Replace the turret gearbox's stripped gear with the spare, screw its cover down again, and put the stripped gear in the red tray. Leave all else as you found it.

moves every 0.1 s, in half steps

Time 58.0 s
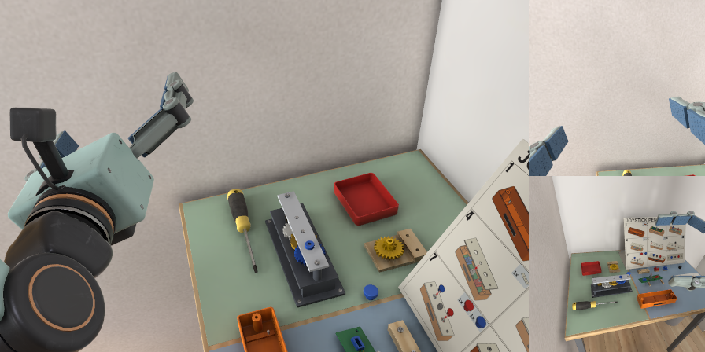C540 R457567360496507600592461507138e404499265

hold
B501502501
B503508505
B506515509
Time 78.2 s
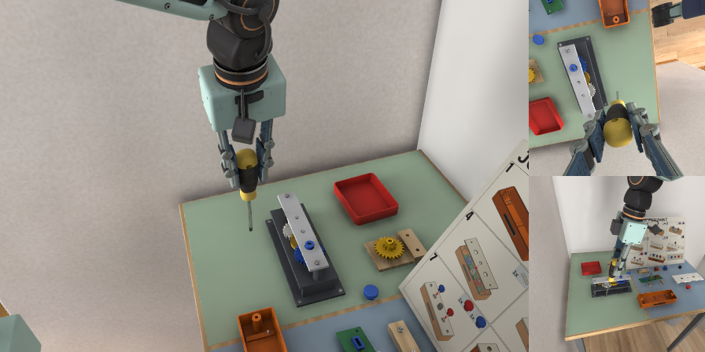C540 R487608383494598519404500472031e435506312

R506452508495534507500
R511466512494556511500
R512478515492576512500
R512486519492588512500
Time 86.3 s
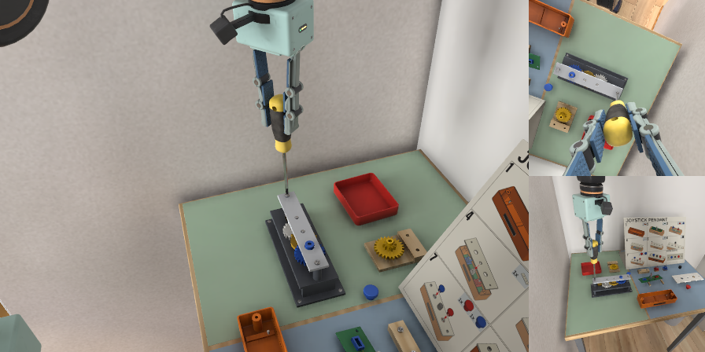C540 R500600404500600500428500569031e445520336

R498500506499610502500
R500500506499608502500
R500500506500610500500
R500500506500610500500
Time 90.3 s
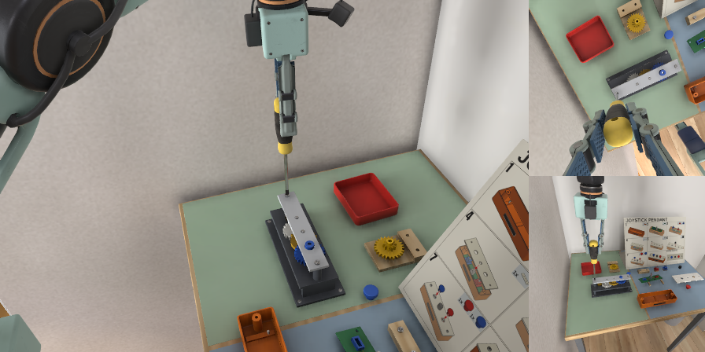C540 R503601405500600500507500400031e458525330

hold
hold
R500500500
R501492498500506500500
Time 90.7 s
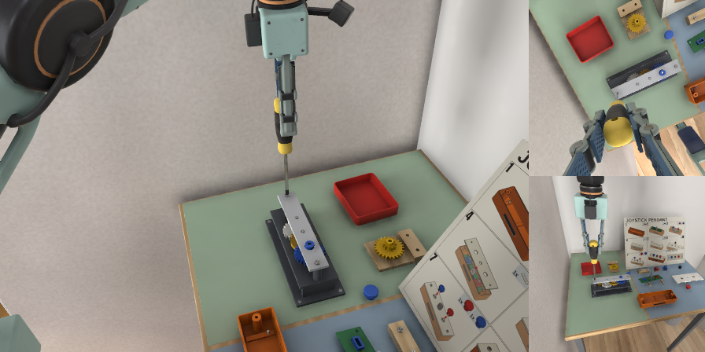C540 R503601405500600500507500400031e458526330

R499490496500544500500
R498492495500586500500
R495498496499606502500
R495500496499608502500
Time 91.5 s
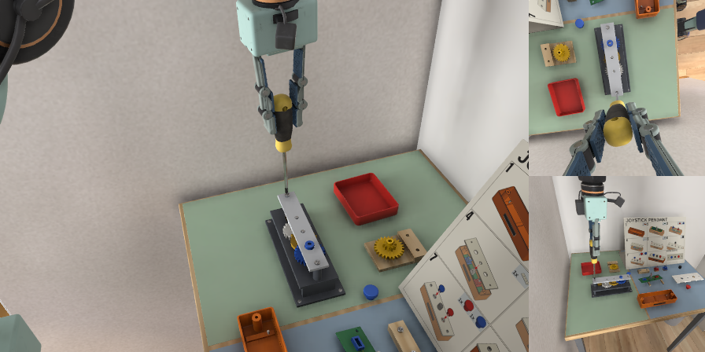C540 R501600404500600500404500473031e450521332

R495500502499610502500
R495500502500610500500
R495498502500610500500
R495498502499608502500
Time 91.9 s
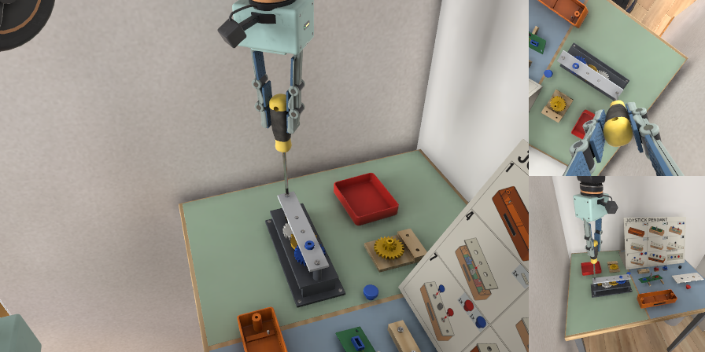C540 R500600404500600500416500554031e446520335

R498500506499608502500
R498502506500610500500
R498500506500610500500
R501498504500608500500
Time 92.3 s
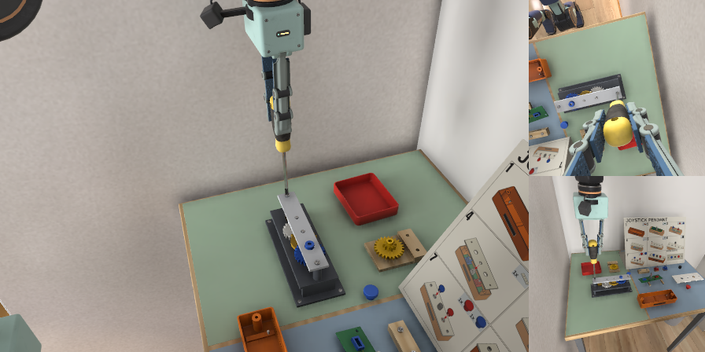C540 R500600405500600500483500599031e443521338

R502500505500608500500
R502502507499610502500
R502500505500610500500
R505500504500608500500
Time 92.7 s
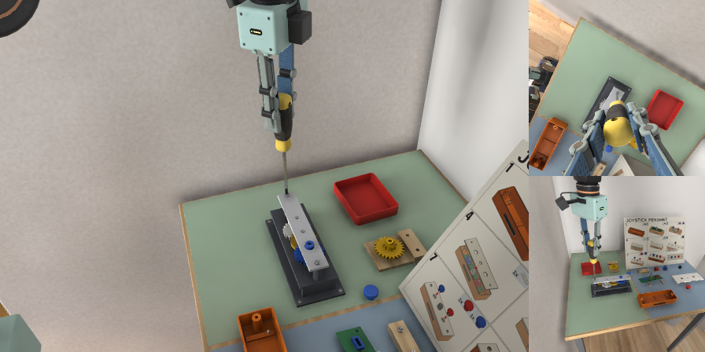C540 R500600407500600500560500580031e441522342

R506500502500610500500
R506500502500610500500
R506500500500610500500
R504500499500602500500
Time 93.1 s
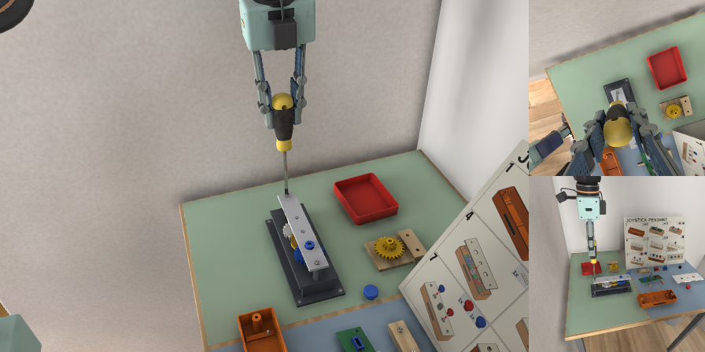C540 R501600407500600500598500518031e439523345

R504510499500562500500
R503518499500516500500
R498514499500458500500
R496514501498412499500
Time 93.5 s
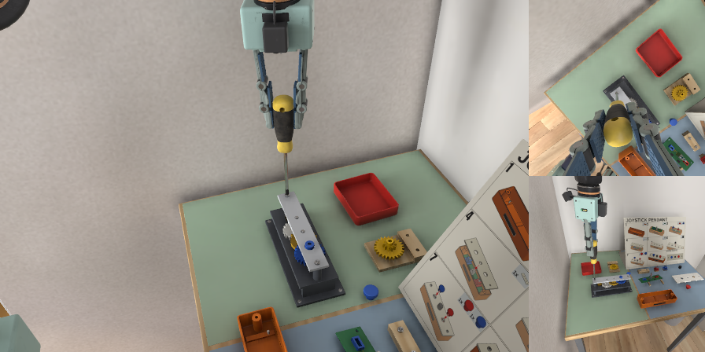C540 R502600407500600501599500486031e438523346

R494514500498392499500
R494512498500388500500
R495512496499390502500
R497510497497388501500
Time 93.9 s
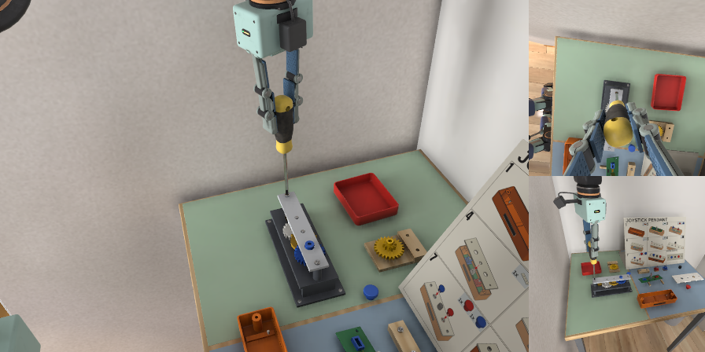C540 R501601407501600500573499568031e440522342

R495510496497386501500
R496510494500388500500
R498510493499388502500
R500510494497388501500
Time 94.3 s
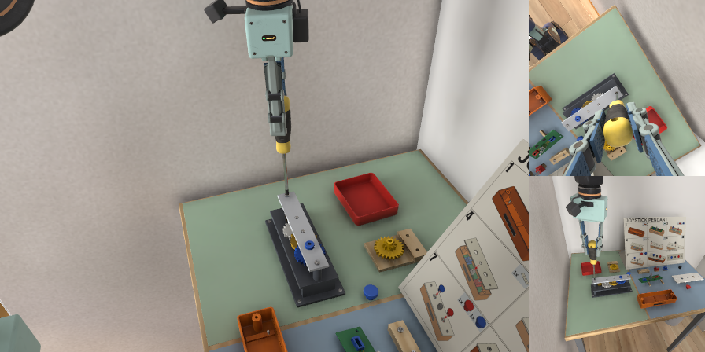C540 R500601406501600501498499600031e443521339

R500510494497388501500
R501510492498388499500
R503510492498388499500
R506510494497388501500
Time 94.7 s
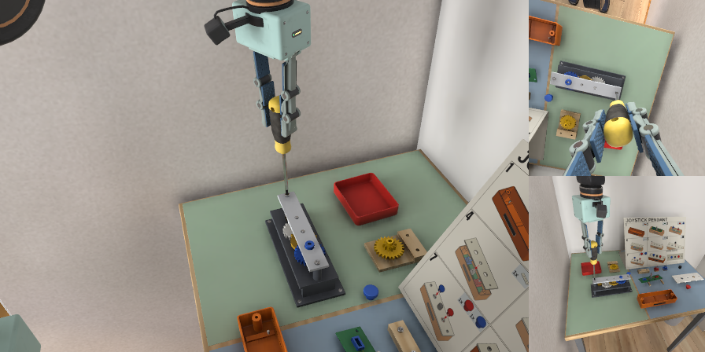C540 R500601404501600501425500566031e446520335

R508510494497388501500
R508510496498388499500
R508510496499386497500
R507510498499388497500
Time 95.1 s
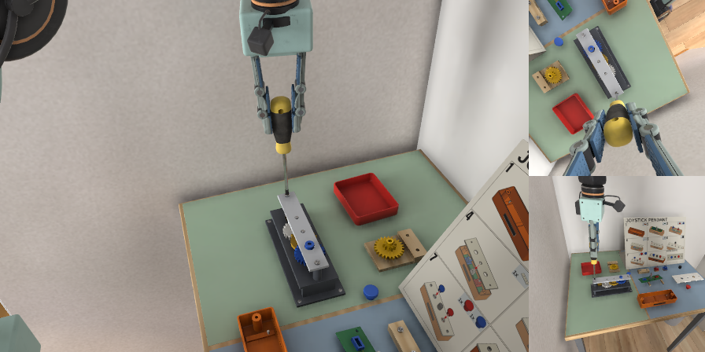C540 R501601404500600501401500489031e450521332

R508510501499390497500
R508508503499390497500
R507508505499388497500
R507508505499388497500
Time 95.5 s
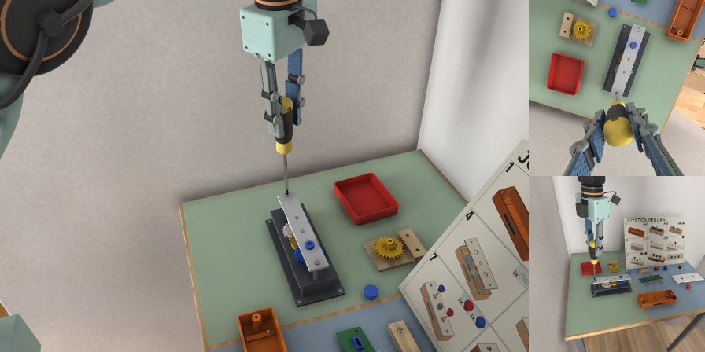C540 R502601404500600500441500419031e454524331

R505508504501388498500
R504508506500394500500
R503508503500434500500
hold
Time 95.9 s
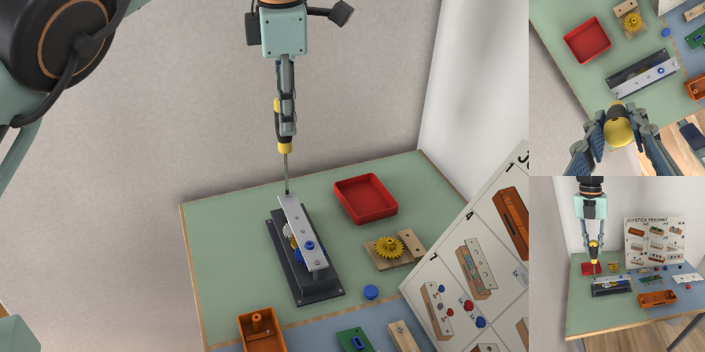C540 R503601405500600500506500400031e458526330

hold
hold
R500500500
R499492497500506500500
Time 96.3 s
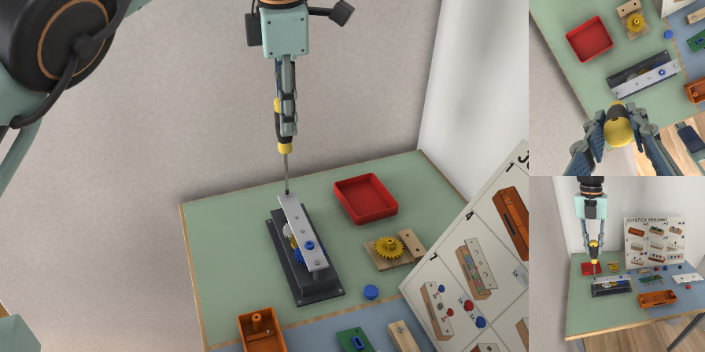C540 R503601405500600500507500400031e458526330

R498490495500544500500
R498492495500586500500
R497498497500604500500
R497500497500608500500
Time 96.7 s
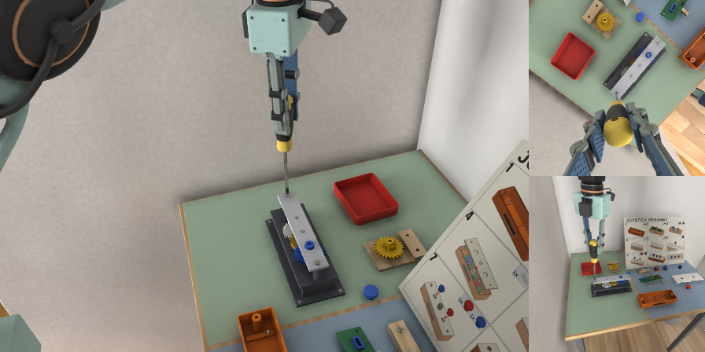C540 R503600404500600500454500411031e455523330

R494498498499608502500
R494500498499608502500
R494500500499610502500
R494500500500608500500
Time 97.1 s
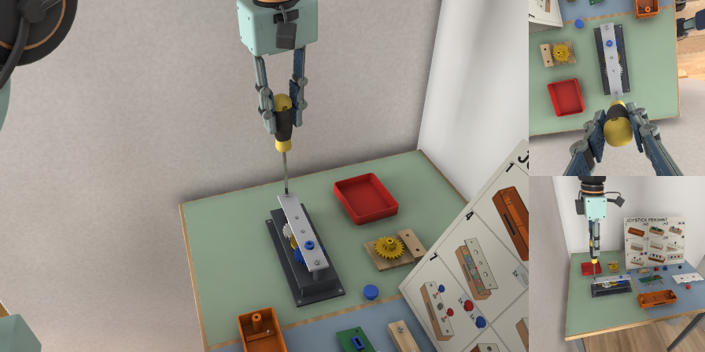C540 R501600404500600500404500473031e451522332

R493500502500610500500
R495500502499610502500
R497498503499608502500
R496500505499608502500
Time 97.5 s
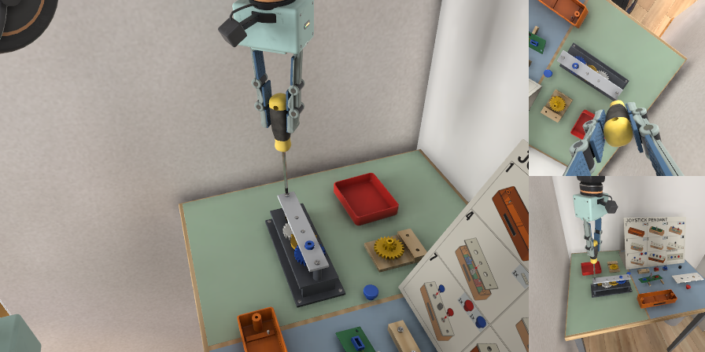C540 R500600404500600500415500553031e447521335

R496500505500610500500
R498500506500608500500
R500500506500610500500
R502500505500608500500
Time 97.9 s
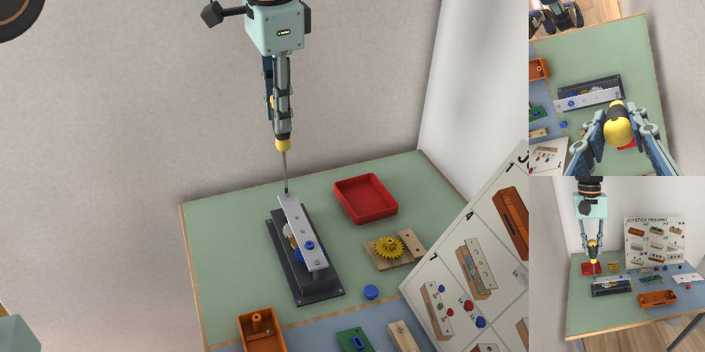C540 R500600406500600500482500598031e444521338

R502500505500610500500
R502500505500610500500
R505500504500610500500
R506500502500610500500
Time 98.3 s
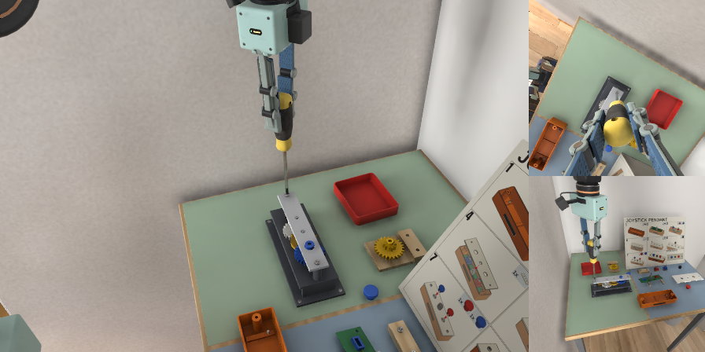C540 R501600407500600500561500579031e441522342

R506500502499610502500
R506500502500608500500
R506500500500610500500
R503500497500602500500
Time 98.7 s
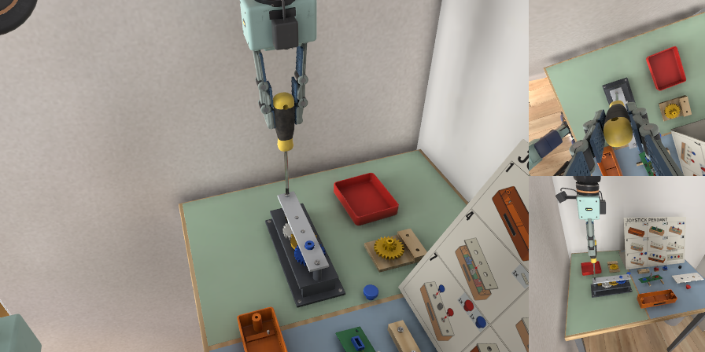C540 R502600407500600500600500509031e439523345

R503510497500564500500
R500518500500512500500
R497514501500456500500
R495514502500412500500
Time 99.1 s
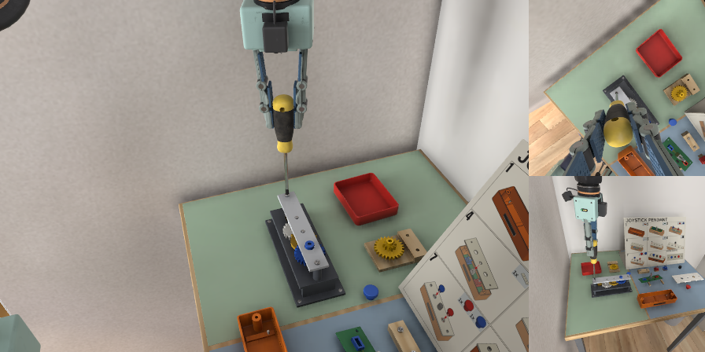C540 R502600407501600500599500487031e438523346

R496514501500394500500
R494510498500388500500
R496510499500388500500
R496510499497388501500
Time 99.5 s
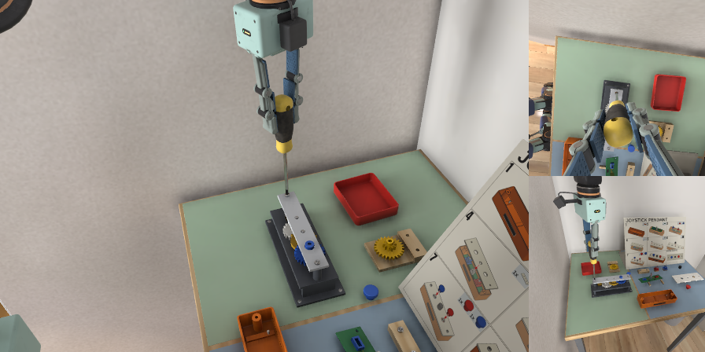C540 R501601407501600501573499568031e440522342

R497510497497388501500
R496510494500388500500
R498510493500388500500
R500510494498386499500
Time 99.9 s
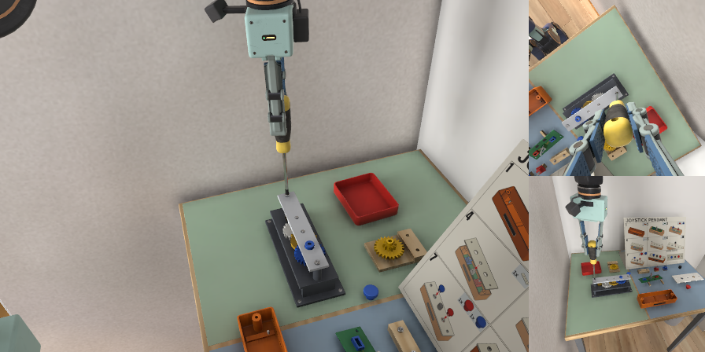C540 R500601406501600501498499600031e443521339

R502510494497388501500
R503510492497390501500
R503510492498388499500
R505510493498388499500
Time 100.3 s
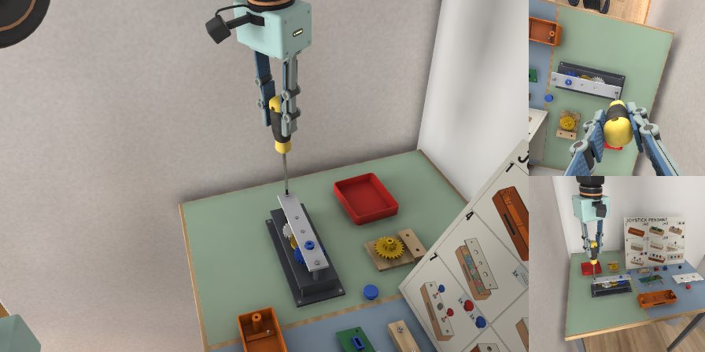C540 R500601405501600501425500567031e446520335

R506510494498386499500
R508510494498388499500
R508510496498388499500
R509508499498388499500
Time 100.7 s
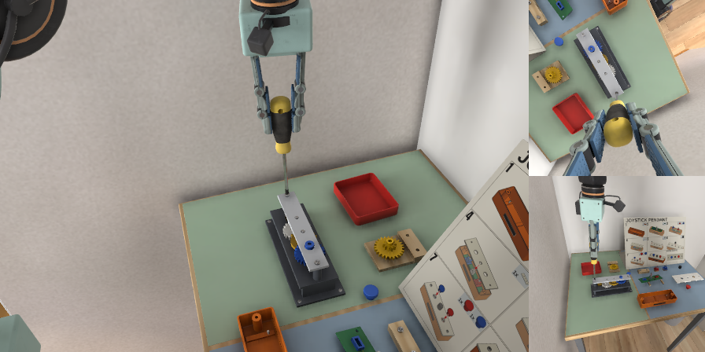C540 R501601404500600501401500489031e450521332

R508508501499388497500
R508508503499388497500
R508508503499388497500
R507508505501388498500
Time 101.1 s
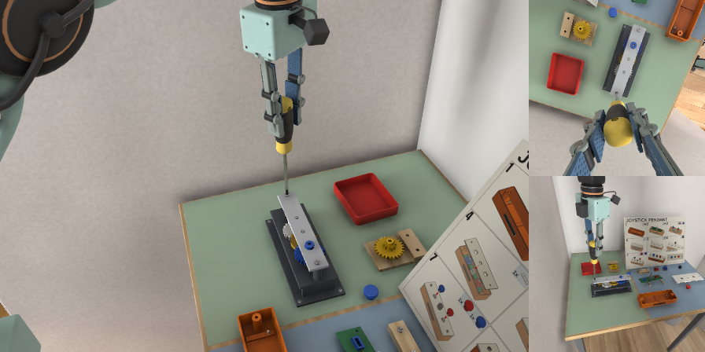C540 R502601404500600500441500419031e455524331

R505508504501388498500
R504508506501398498500
R502508505500436500500
R503508503500474500500
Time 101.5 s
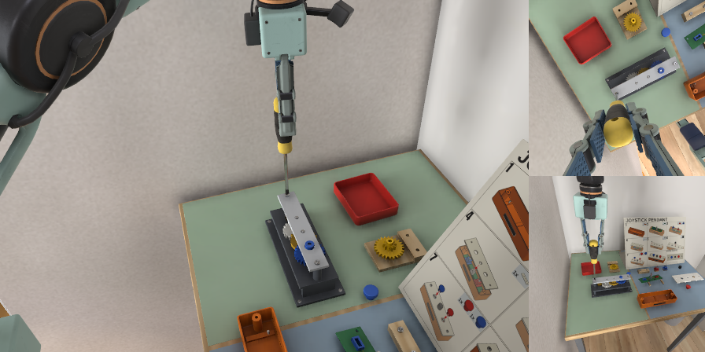C540 R503601405500600500505500400031e458526330

hold
hold
R501500498
R499492497501508498500
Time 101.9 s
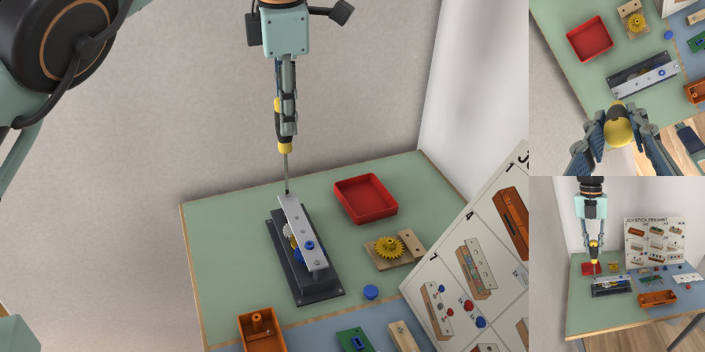C540 R503601405500600500508500400031e458526330

R498490495500546500500
R498492495500586500500
R497498497500604500500
R495500496499608502500
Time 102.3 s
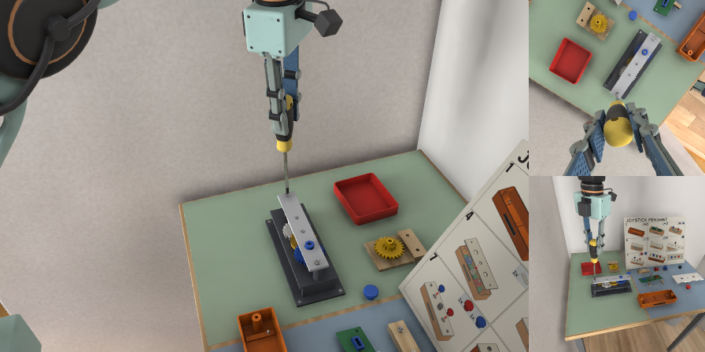C540 R503600404500600500455500411031e455523330

R494500498499610502500
R494500498499610502500
R494498500500608500500
R494498500500608500500
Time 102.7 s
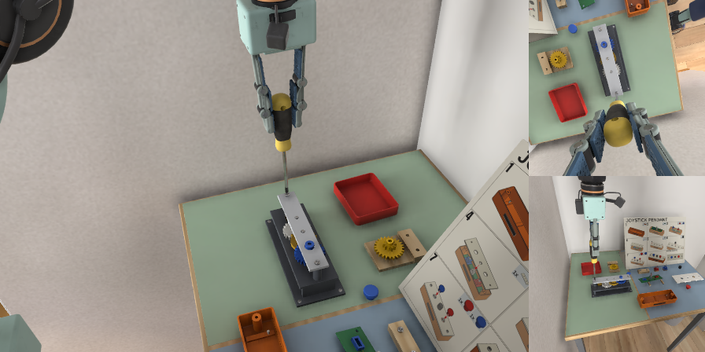C540 R501600404500600500401500484031e451521332

R495500502499608502500
R497500503499610502500
R496500505500610500500
R496500505500608500500
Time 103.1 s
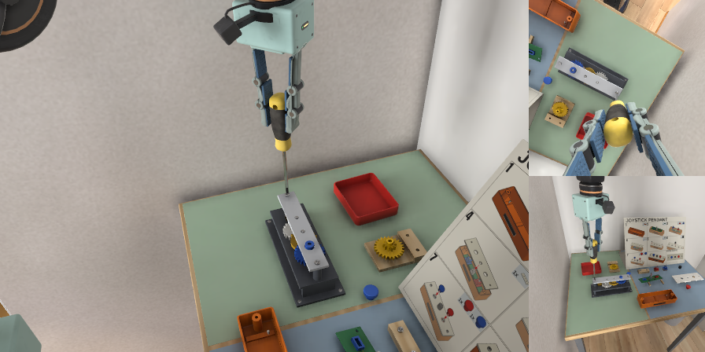C540 R500600405500600500421500562031e447521335

R496500505500608500500
R499500504500610500500
R501500504500610500500
R502500507501610503500
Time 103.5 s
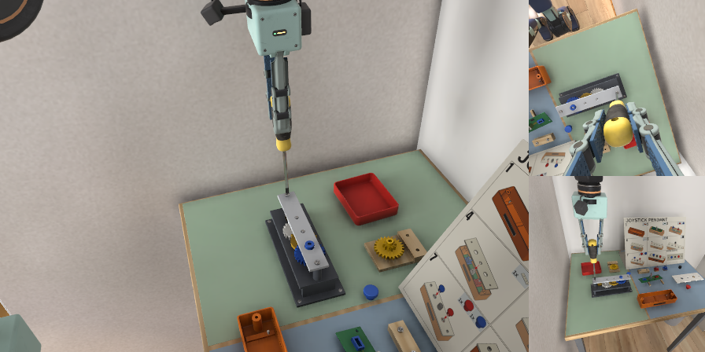C540 R500600406500600500493500600031e444521338

R502500507501610503500
R503500503500608500500
R503500503498610499500
R505500504500610500500
